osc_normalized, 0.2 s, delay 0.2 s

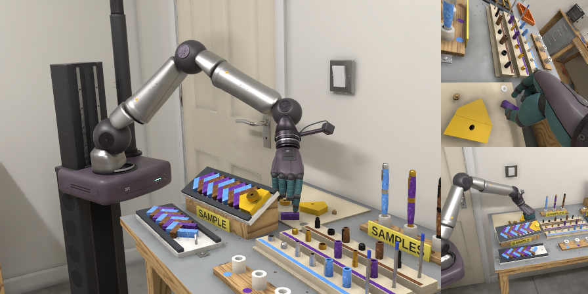R 674 70 904, 0 0 -100, 55 -84 0, 13, tips 15 27 124, 15 67 125, 7 43 74, -10 40 66, -22 39 60. Base. Camera 1246 -856 1295, -64 74 -22, 76 65 -4

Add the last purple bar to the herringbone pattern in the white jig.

[0.004, 0.000, -0.019, 0.000, 0.000, 0.000, 0.88, 0.001, 0.008, 0.000, 0.000, -0.011, 0.000, 0.000, 0.000, 0.000, 0.000, 0.000, 0.000, 0.000, 0.000, 0.000, 0.000, 0.000, 0.000]
